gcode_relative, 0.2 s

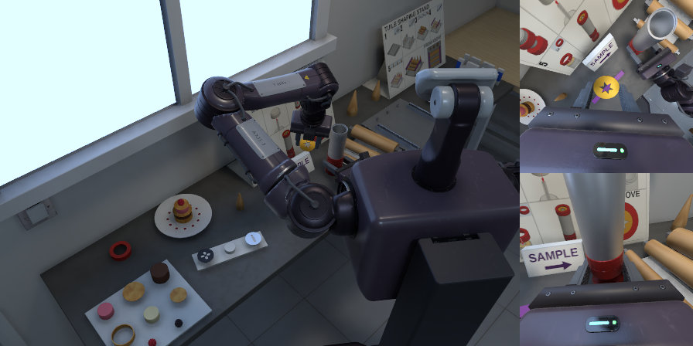R 613 11 42, 88 43 -21, 44 -90 0, 55. L 511 133 225, 28 -2 -96, -29 -96 -6, 47. Base. Camera -514 390 1136, 71 -8 -70, -11 -99 -1

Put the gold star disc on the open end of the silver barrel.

T1 G91 G1 X0.0 Y0.0 Z0.0 A0.0 B0.0 C0.0 S43.0
T2 G91 G1 X27.4 Y-37.4 Z0.8 A0.5 B5.1 C-1.7 S41.1
